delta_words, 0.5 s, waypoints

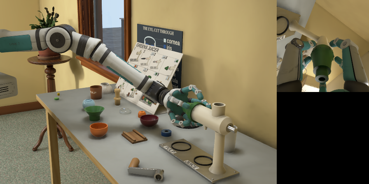R 186 371 1039, 48 0 -88, -34 -92 -19, 77, tips 0 -46 147, 43 -14 147, 27 38 147, -28 38 147, -44 -14 147. Base. Camera 532, 0 28 96, 100 0 0

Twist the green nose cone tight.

R down 1 tipnear 28 tipleft 51 open 2t500498500i502500500m501502500r500500500l499499500
